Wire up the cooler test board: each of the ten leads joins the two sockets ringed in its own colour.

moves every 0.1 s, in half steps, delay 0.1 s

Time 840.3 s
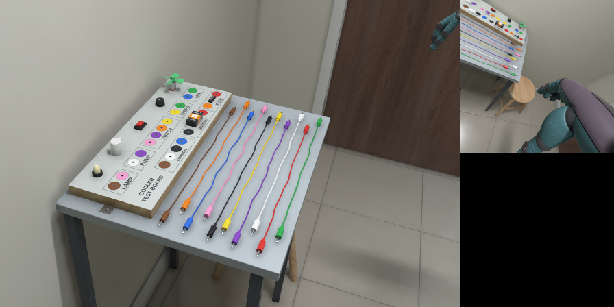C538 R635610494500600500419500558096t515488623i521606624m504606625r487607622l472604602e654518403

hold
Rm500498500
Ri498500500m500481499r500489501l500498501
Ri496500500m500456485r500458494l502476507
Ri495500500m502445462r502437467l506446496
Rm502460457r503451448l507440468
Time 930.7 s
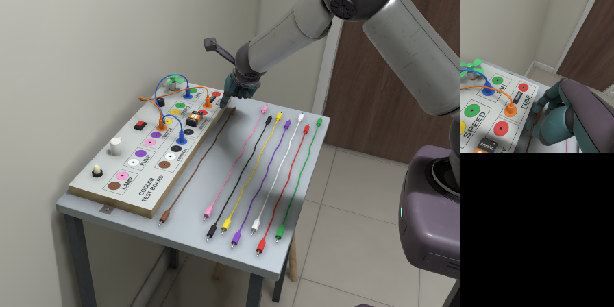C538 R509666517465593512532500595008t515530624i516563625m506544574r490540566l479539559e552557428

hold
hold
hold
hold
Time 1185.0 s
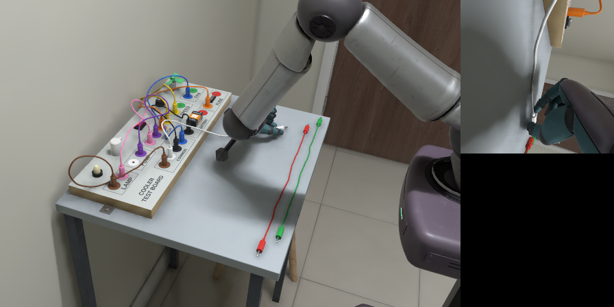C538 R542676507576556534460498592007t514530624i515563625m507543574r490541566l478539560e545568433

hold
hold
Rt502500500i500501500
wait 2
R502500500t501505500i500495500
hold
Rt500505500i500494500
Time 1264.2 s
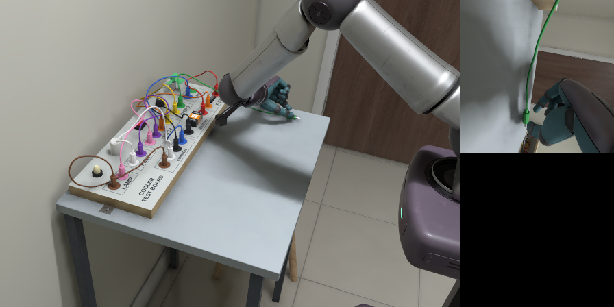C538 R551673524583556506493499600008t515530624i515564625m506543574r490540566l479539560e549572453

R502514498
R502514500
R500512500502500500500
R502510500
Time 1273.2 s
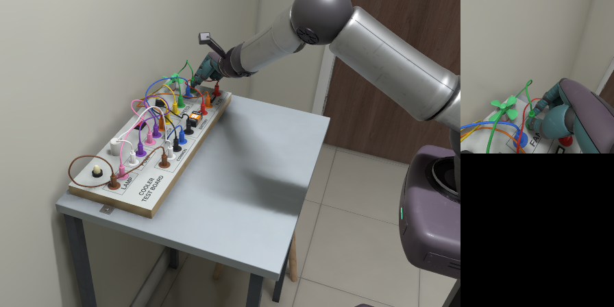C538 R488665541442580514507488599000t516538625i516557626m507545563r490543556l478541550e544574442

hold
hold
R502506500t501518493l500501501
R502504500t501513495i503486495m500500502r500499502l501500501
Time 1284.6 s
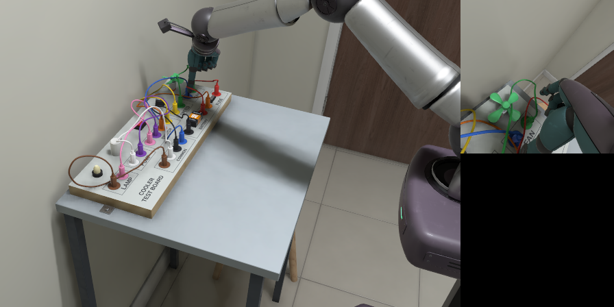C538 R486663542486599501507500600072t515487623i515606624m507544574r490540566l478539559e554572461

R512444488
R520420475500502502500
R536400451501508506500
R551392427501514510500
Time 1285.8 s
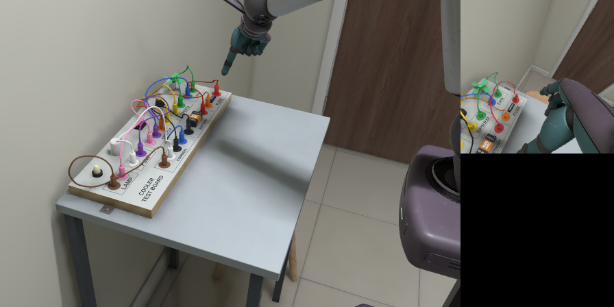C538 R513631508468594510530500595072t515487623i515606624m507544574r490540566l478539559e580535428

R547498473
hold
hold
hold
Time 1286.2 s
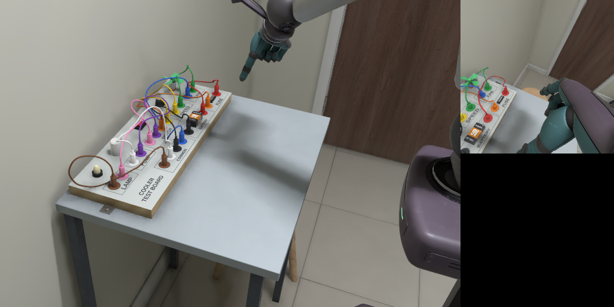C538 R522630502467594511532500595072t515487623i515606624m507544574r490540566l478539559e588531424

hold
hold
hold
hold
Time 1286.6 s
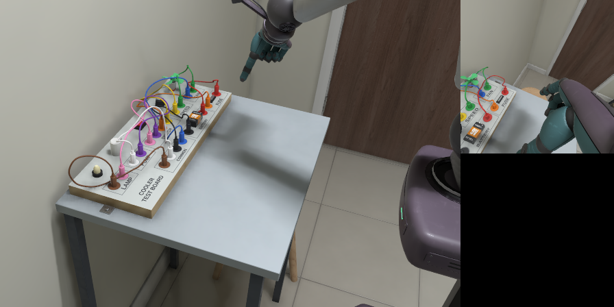C538 R522630502468594511532500595072t515487623i515606624m507544574r490540566l478539559e588531424

hold
hold
hold
hold
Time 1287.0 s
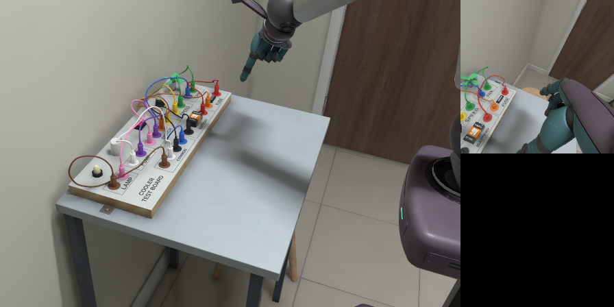C538 R522630502468594511532500595072t515487623i515606624m507544574r490540566l478539559e588531424

done
